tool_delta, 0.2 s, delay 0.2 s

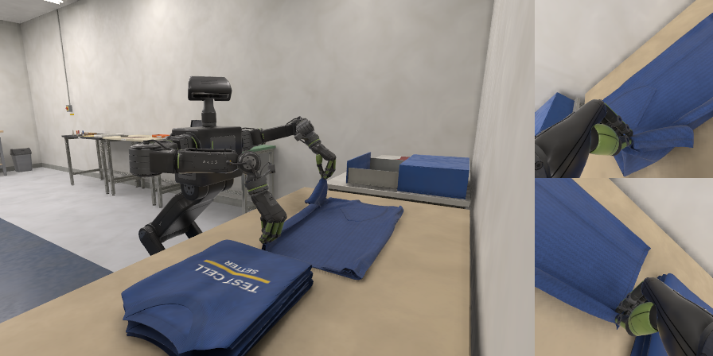R 1 352 838, -21 97 14, 82 25 -52, 0, tips 15 38 125, 21 51 126, 4 48 124, -13 47 122, -28 49 109. L 244 262 1278, 0 100 0, -84 0 54, 0, tips 14 -40 125, 23 -49 125, 3 -50 126, -13 -47 122, -28 -49 109. Base. Camera 1202, 0 21 98, 100 0 0

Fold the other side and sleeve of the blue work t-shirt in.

R500470508500500500501t504534483i497480490m500494496r500500500l500501500 L500500500t505465483i496519491m502510495r500499500l500499500 B527500500
